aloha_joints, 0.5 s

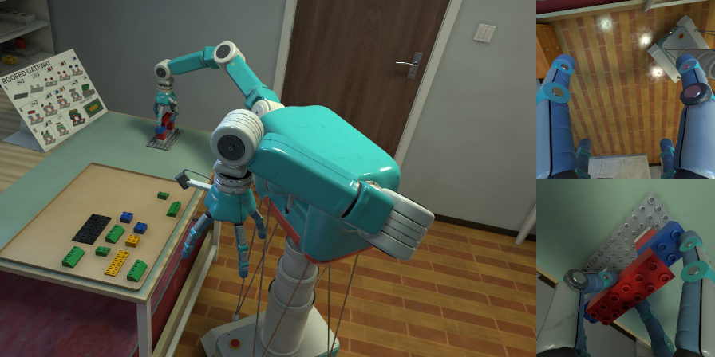R joints 25 110 -66 65 130 -64 -6, 236 -781 857, -1 0 -100, 80 -61 -1, 28, tips 0 -21 122, 75 0 122, 0 21 122, -85 0 118. L joints 122 72 -86 84 -60 108 -49, 451 315 1179, 0 0 -100, 1 -100 0, 126, tips 0 73 123, 73 0 123, 0 -73 123, -73 0 123. Torso joints 377. Base. Camera 709 817 1702, -45 -70 -55, -88 46 14
[2.133, 1.259, -1.509, 1.468, -1.048, 1.889, -0.855, 1.00, 0.000, 0.073, 0.123, 0.073, 0.000, 0.123, 0.000, -0.073, 0.123, -0.073, 0.000, 0.123, 0.433, 1.917, -1.149, 1.129, 2.268, -1.120, -0.101, 0.23, 0.000, -0.021, 0.122, 0.075, 0.000, 0.122, 0.000, 0.021, 0.122, -0.085, 0.000, 0.118, 0.377, 0.000, 0.000, 0.000]

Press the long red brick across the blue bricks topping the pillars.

[2.133, 1.259, -1.509, 1.468, -1.048, 1.890, -0.855, 1.00, 0.000, 0.073, 0.123, 0.073, 0.000, 0.123, 0.000, -0.073, 0.123, -0.073, 0.000, 0.123, 0.454, 1.983, -1.120, 1.171, 2.268, -1.178, -0.179, 0.57, 0.000, -0.043, 0.123, 0.091, 0.000, 0.112, 0.000, 0.043, 0.123, -0.090, 0.000, 0.114, 0.377, 0.000, 0.000, 0.000]
